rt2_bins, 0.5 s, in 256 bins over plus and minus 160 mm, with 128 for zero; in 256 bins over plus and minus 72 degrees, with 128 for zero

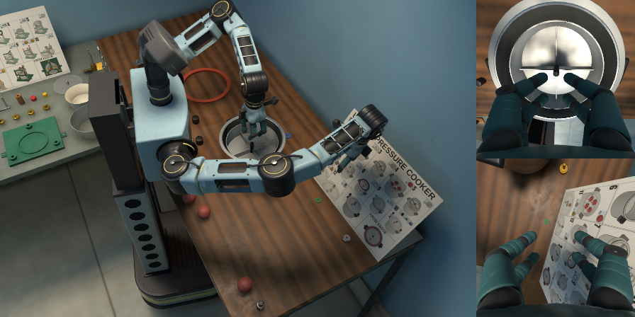R 585 -210 231, -11 17 -98, 85 53 0, 53, tips 19 -34 131, 19 35 131, -19 34 131, -19 -34 131. L 339 -8 206, -1 2 -100, 25 -97 -2, 22, tips 19 19 131, 19 -19 131, -19 -19 131, -19 19 131. Base. Camera 89 -951 1282, 13 61 -78, 98 -21 0

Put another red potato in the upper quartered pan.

0 127 128 129 128 128 128 135 128 128 128 128 128 128 128 128 128 128 128 128 126 128 129 128 128 128 205 128 128 128 128 128 128 128 128 128 128 128 128 58 120 116
